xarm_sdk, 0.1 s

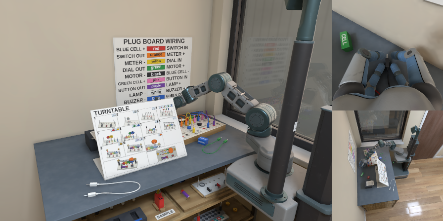R 822 203 28, 64 43 -63, 2 -84 -54, 30, tips 0 -25 158, 25 0 157, 0 24 157, -24 0 157. Base. Camera -468 866 610, 81 -49 -33, -51 -86 2
arm.set_servo_cartesian([822.5, 203.4, 27.9, -139.3, -33.3, -23.7])
arm.set_gripper_position(159)
arm.move_thumb(0.0, -24.8, 157.5)
arm.move_index(25.0, 0.0, 157.5)
arm.move_middle(0.0, 24.1, 157.4)
arm.move_ring(-24.1, 0.0, 157.2)
base.move(0.0, 0.0, 0.0)

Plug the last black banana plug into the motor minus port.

arm.set_servo_cartesian([822.2, 203.0, 26.5, -139.4, -33.2, -23.7])
arm.set_gripper_position(147)
arm.move_thumb(0.0, -21.3, 157.5)
arm.move_index(21.4, 0.0, 157.4)
arm.move_middle(0.0, 20.4, 158.0)
arm.move_ring(-20.2, 0.0, 157.8)
base.move(-0.1, 0.0, 0.0)
